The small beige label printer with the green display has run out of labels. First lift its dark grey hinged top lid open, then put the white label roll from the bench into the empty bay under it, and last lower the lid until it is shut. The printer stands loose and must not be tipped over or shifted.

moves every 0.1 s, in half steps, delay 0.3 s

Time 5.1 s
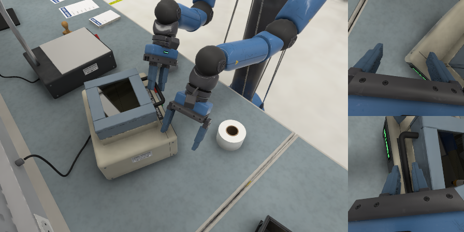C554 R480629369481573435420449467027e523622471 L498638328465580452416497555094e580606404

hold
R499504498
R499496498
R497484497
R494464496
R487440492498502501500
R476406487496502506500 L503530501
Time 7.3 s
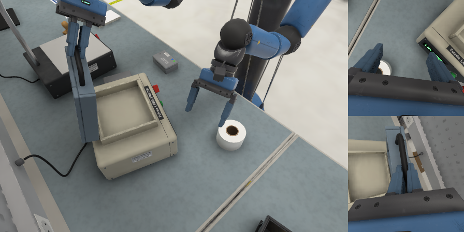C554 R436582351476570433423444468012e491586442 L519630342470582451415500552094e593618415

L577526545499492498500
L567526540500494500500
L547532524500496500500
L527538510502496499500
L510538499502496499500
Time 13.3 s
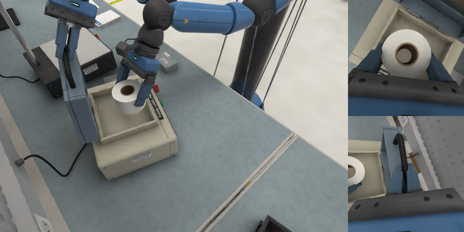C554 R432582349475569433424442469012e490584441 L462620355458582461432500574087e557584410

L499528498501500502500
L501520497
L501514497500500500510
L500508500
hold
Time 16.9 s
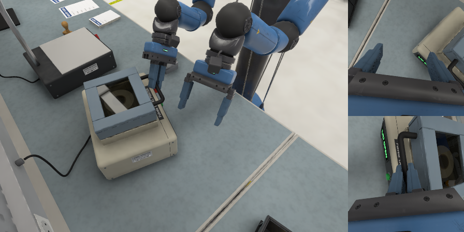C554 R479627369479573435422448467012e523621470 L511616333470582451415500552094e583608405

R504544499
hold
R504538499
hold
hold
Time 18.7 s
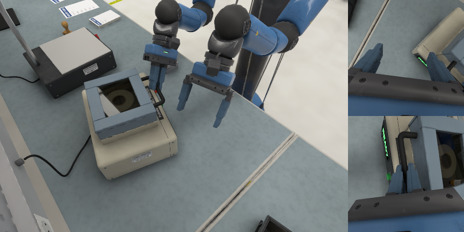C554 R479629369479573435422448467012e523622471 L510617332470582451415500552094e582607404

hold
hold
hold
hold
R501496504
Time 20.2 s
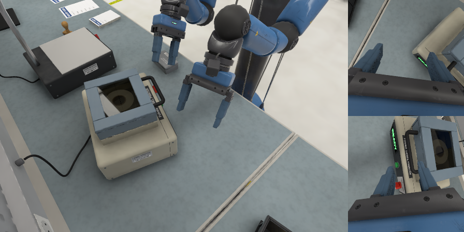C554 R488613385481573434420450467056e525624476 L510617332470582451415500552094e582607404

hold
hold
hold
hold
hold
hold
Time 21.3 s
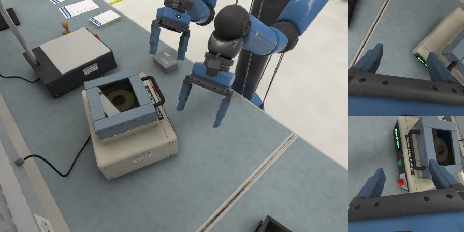C554 R490611387481574435420450467094e526624476 L510617332470582451415500552094e582607404

hold
hold
hold
hold
hold
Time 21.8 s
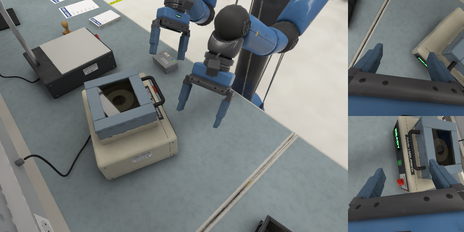C554 R490611387481574435420450467094e526624476 L510617332470582451415500552094e582607404

done
